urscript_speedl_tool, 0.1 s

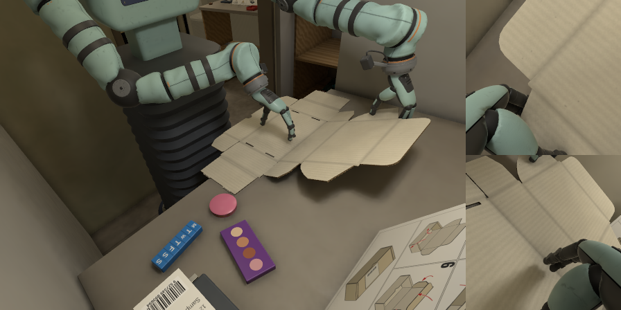R 67 420 602, 0 100 0, 70 0 -72, 81, tips 13 -11 103, 18 89 104, 3 90 106. L 317 390 560, -29 91 29, -64 -41 65, 35, tips 12 -15 105, 17 -63 106, 3 -63 105. Base. Camera 1286, -8 63 77, 99 12 0

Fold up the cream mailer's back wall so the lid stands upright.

speedl(in_tool([-0.114, 0.016, -0.097, 0.01, -0.01, -0.52]), a=5) # right
rq_move(0) # right
set_thumb([-0.009, 0.063, 0.015]) # right
set_index([-0.001, -0.017, 0.009]) # right
set_middle([-0.006, -0.034, -0.001]) # right
speedl(in_tool([0.000, 0.000, 0.000, 0.00, 0.00, 0.00]), a=5) # left
rq_move(144) # left
set_thumb([0.000, 0.000, 0.000]) # left
set_index([0.000, 0.000, 0.000]) # left
set_middle([0.000, 0.000, 0.000]) # left
set_base([0.000, 0.000, 0.00])
